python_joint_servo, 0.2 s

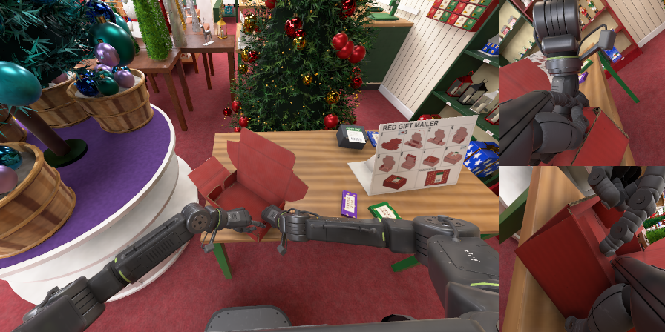R joints 45 43 -92 108 7 -47 39, 433 -102 18, 23 -20 -95, 64 77 0, 17, tips 12 25 104, 17 54 105, 4 54 104, -11 53 101, -23 53 92. L joints 18 31 -51 105 64 -45 -39, 388 -11 69, 6 -29 -96, -20 93 -30, 0, tips 27 -65 79, 24 -93 102, 5 -34 54, -8 -32 49, -19 -32 46. Torso joints 801. Base. Head -3 49. Camera 131 -4 688, 66 -3 -75, -5 -100 0
right.servo_j([0.778, 0.756, -1.613, 1.886, 0.121, -0.823, 0.673])
right.gripper.move(0.017)
right.move_thumb(0.012, 0.025, 0.104)
right.move_index(0.017, 0.054, 0.105)
right.move_middle(0.004, 0.054, 0.104)
right.move_ring(-0.011, 0.053, 0.101)
right.move_little(-0.023, 0.053, 0.092)
left.servo_j([0.312, 0.545, -0.891, 1.837, 1.119, -0.784, -0.684])
left.gripper.move(0.000)
left.move_thumb(0.027, -0.065, 0.079)
left.move_index(0.024, -0.093, 0.102)
left.move_middle(0.005, -0.034, 0.054)
left.move_ring(-0.008, -0.032, 0.049)
left.move_little(-0.019, -0.032, 0.046)
torso.move(0.801)
base.move(0.000, 0.000, 0.000)
head.move(-0.048, 0.850)

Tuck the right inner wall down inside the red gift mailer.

right.servo_j([0.778, 0.756, -1.613, 1.885, 0.121, -0.822, 0.673])
right.gripper.move(0.016)
right.move_thumb(0.011, 0.026, 0.104)
right.move_index(0.018, 0.053, 0.104)
right.move_middle(0.004, 0.053, 0.104)
right.move_ring(-0.011, 0.053, 0.102)
left.servo_j([0.309, 0.540, -0.895, 1.822, 1.122, -0.776, -0.698])
left.move_index(0.025, -0.092, 0.103)
left.move_ring(-0.008, -0.032, 0.050)
